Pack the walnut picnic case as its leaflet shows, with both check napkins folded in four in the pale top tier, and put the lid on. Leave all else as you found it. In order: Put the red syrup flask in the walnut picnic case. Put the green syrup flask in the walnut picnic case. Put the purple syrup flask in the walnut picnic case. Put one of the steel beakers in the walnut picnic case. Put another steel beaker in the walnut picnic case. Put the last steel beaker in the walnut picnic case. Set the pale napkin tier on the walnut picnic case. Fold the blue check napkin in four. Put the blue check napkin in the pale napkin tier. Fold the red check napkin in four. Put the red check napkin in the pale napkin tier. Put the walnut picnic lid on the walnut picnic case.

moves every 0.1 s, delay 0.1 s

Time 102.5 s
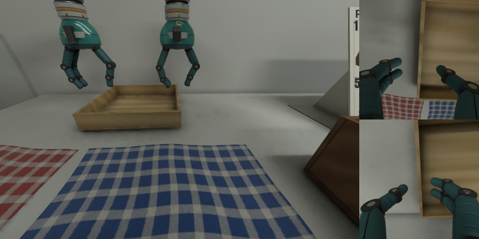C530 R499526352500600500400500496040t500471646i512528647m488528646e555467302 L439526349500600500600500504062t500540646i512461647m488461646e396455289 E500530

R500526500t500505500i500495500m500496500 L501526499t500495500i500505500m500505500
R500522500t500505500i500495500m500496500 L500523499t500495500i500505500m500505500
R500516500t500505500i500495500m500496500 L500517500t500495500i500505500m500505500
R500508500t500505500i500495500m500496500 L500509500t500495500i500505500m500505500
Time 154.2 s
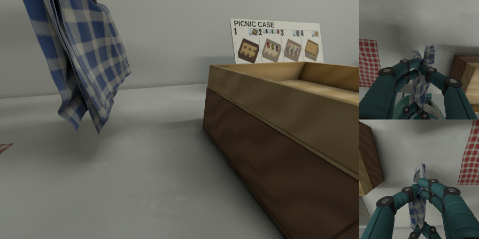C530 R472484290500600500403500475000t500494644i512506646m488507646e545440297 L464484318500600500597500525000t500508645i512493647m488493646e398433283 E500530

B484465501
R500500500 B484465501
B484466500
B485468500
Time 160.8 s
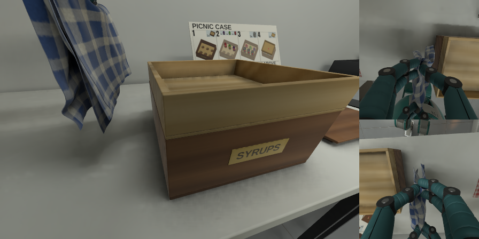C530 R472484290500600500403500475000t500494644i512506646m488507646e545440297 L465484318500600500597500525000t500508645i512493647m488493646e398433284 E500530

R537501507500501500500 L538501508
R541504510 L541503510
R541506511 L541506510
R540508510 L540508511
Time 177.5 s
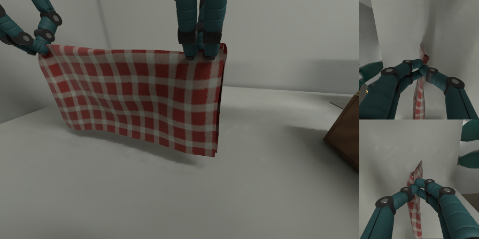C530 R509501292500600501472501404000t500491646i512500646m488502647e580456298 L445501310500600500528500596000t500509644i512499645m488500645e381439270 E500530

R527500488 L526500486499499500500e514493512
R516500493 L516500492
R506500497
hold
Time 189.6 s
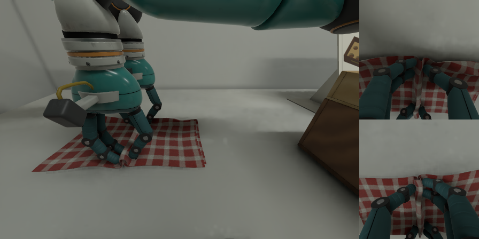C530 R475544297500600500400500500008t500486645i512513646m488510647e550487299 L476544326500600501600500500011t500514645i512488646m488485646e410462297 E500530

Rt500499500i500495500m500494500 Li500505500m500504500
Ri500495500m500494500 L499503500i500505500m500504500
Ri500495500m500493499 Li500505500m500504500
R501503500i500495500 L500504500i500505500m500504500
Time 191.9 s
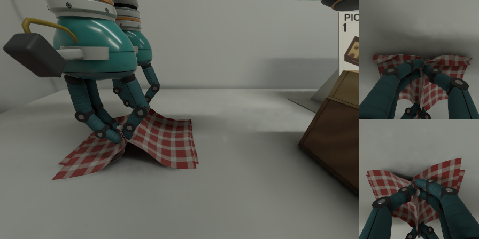C530 R475529296500600500400500500000t500488645i512501645m488501646e550479300 L476529325500600501600500499000t500514644i512500646m488498645e409455296 E500530

R502452501e500457504 L501452502
R504452502e502459502 L503451503
R510454504500496500500e508460500 L506454504499496500500t500474486
R516454506500492500500e515460498 L509454506500492500500
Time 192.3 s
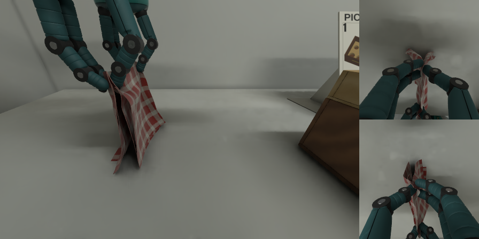C530 R476508297500600500400500500000t500488645i512501645m488501646e550463302 L476508326500600500600500499000t500514644i512500646m488498645e409445294 E500530

R523457509499489499500e522461496 L513457508500489500500
R528459512499487499500e525466495 L516458511500487500500
R530460513500487500500e528465492 L517460511499486500500
R531460513500487500500e530465489 L517460511499486500500
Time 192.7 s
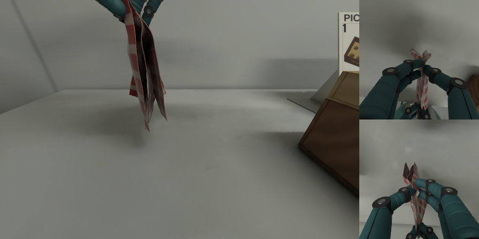C530 R485489300500600500401500485000t500488645i512501645m488501646e559446300 L481489329500600500599500515000t500514644i512500646m488498645e415436294 E500530

R531459514500486499500e526467487 L518460511500486500500
R531461514500486499500e524468485 L518461510500486501500
R529462514500487500500 L516462509500487501500
R527466513499488500500e517476485 L515466508500488500500e517491499
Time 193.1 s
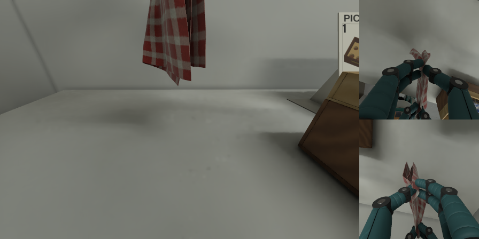C530 R499472306500600500406500465000t500488645i512501645m488501646e571432294 L489472334500600500594500535000t500514644i512500646m488498645e428428294 E500530

R520474510499491499500e512480487 L512474507501491500500e523490497
R513482507500494499500e506485490 L508483505500494501500e520489496
R507492503 L504491503
R502497501 L501497501500499500500
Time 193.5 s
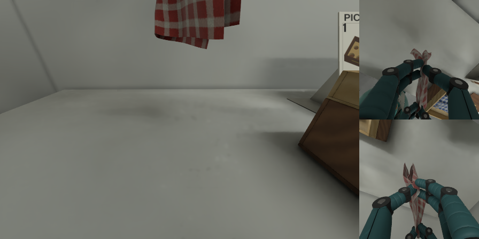C530 R508459310500600499412499452000t500488645i512501645m488501646e576423289 L495459336500600500588501548000t500514644i512500646m488498645e438423292 E500530

R500501500500500500500
hold
R500500500
hold
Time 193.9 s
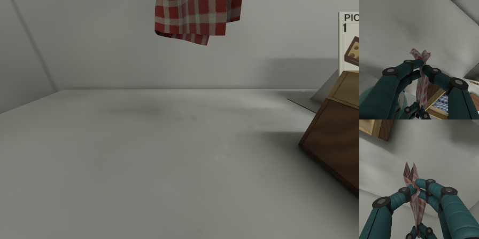C530 R509459311499600500413499451000t500488645i512501645m488501646e577423289 L495459336499600500587501548000t500514644i512500646m488498645e439422292 E500530

B499497497
B498493492
L501500500 B497488486
B495483481
B494479477
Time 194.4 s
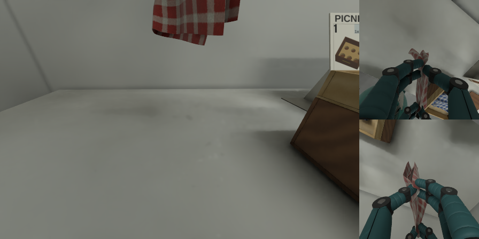C530 R508459311500600500413500451000t500488645i512501645m488501646e577423289 L495459336500600500587500548000t500514644i512500646m488498645e439422292 E500530

B493476473
B492473469
B491470465
B490467462
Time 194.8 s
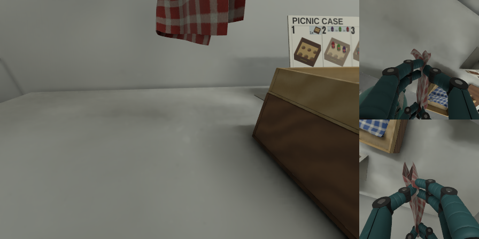C530 R508459311500600500413500451000t500488645i512501645m488501646e577423289 L495459336500600500587501548000t500514644i512500646m488498645e439422292 E500530

B490465460
B489464459
B489463458
B488463457
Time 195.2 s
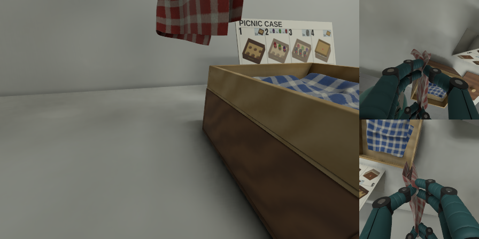C530 R509459311499600500413499451000t500488645i512501645m488501646e577423289 L495459336499600500587501548000t500514644i512500646m488498645e439422292 E500530

B488463457
B489464458
B490465459
B490467461
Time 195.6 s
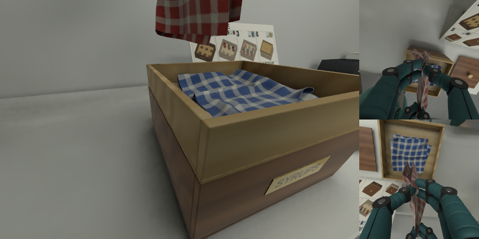C530 R509459311499600500413499451000t500488645i512501645m488501646e577423289 L495459336499600500587501549000t500514644i512500646m488498645e439422292 E500530

B491469464
B492472468
B493475472
B494479476
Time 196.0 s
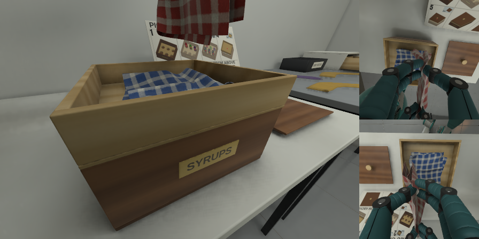C530 R509459311499600500413499451000t500488645i512500645m488501646e576423289 L495459336499600500587501549000t500514644i512500646m488498645e439422292 E500530

B495483480
B496487485
B497491490
B499495495
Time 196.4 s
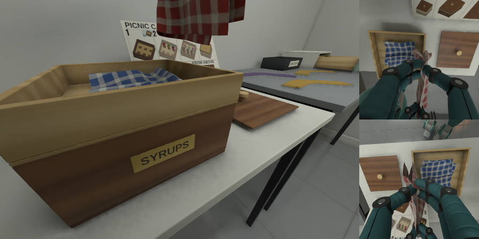C530 R509459311499600500413499451000t500488645i512500645m488501646e576423289 L495459336499600500587501549000t500514644i512500646m488498645e439422292 E500530

hold
hold
hold
hold
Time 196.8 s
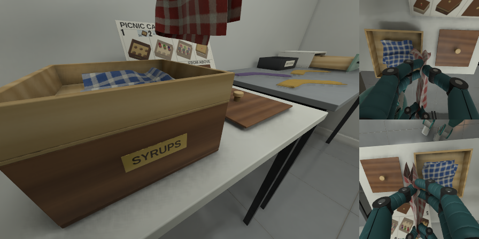C530 R508459311499600500413499451000t500488645i512500645m488501646e577423289 L495459336499600500587501549000t500514644i512500646m488498645e439422292 E500530

hold
hold
hold
hold
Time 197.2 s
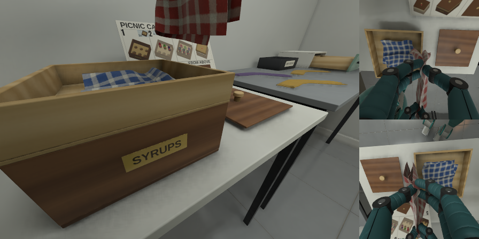C530 R508459311500600500413499451000t500488645i512500645m488501646e577423289 L495459336500600500587501549000t500514644i512500646m488498645e439422292 E500530

hold
hold
hold
hold
R500500500
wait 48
R512503509 L511503509
R523508517500499500500 L522508517500499500500
R528520520 L527521520
R524532517 L523532517
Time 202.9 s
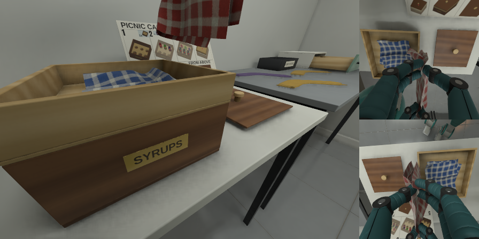C530 R513460314500600500413499451000t500488645i512500645m488501646e580425289 L499460340500600499587501549000t500514644i512500646m488498645e446424293 E500530

R514540511 L513540510
R502541502e511515503 L502541503
R486534492 L486533493
R473524483 L473523484
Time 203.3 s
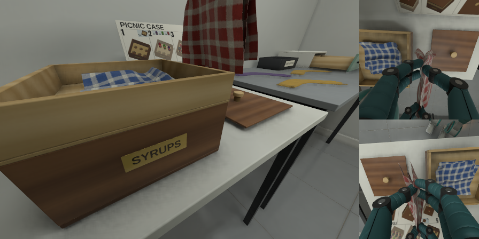C530 R520476319499600500413499451000t500488645i512500645m488501646e587433290 L506476344499600499587501549000t500514644i512500646m488498645e451432296 E500530

R464518478500499500500 L464517479
R463516478 L462516478
R464518479 L463517479
R466520479 L465520480
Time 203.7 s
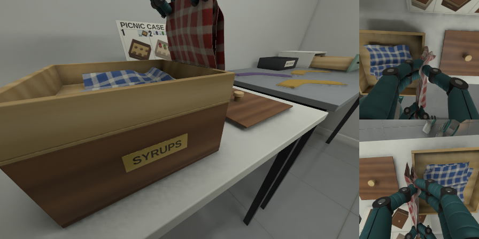C530 R506485311500600500413500450000t500488645i512500645m488501646e579435294 L492485337500600500587500549000t500514644i512500646m488498645e430434297 E500530

R467522480e472506507 L466522480
R467524480e470506506 L466524480
R468526481e471508505 L466526481e464506487
R469528481e471512505 L468527481
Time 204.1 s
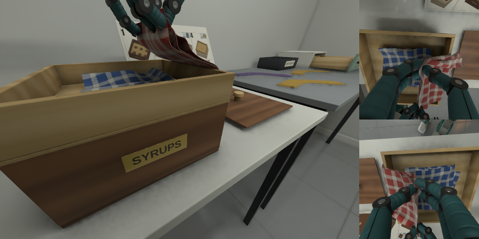C530 R491495303500600500413500450000t500488645i512500645m488501646e566438297 L477495328500600500587500549000t500514644i512500646m488498645e411437293 E500530

R470528482e472510503 L470527482
R472528483 L471528483
R477522487 L477523487
R484517490 L484517491
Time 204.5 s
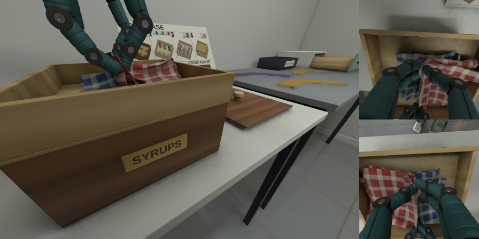C530 R478507295500600500413500450000t500488645i512500645m488501646e552442299 L464507321500600500587500549000t500514644i512500646m488498645e398441287 E500530

R493509495 L492508496
R498503498 L497502499
L500500500
hold
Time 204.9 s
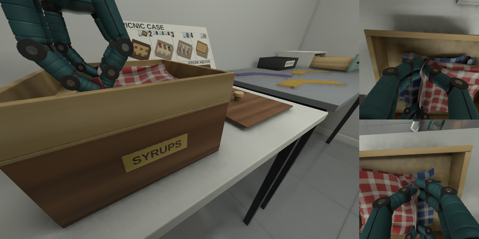C530 R473512292500600500413500450000t500488645i512500645m488501646e548445299 L460512318500600500587500549000t500514644i512500646m488498645e394443284 E500530

hold
Rt500526485i500484490m500479488 Lt500476487i500520488m500517490
R501499500t500512493i500499497m500495495 L500499500t500491495i500502496m500501497
Rt500488500i500523502m500521501 L500498500t500515501i500474502m500476502
R500498500t500474501i500534502m500532501 Lt500530502i500459501m500462502
Rt500471502i500531502m500531501 L500499500t500531503i500462502m500465502
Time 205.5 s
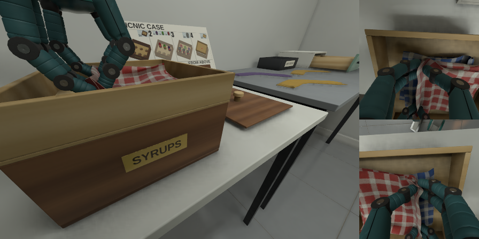C530 R474511292500600500413500450010t500484644i512512646m488510646e548445299 L460511318500600500587501549015t500520644i512488646m488487646e394442284 E500530

R500498501t500483501i500519500m500521500 L500499500t500518500i500477499m500477499
L500498500t500506500i500491499m500490499
R500497500t500499500m500504500 L500496500
R500488500 L500486500
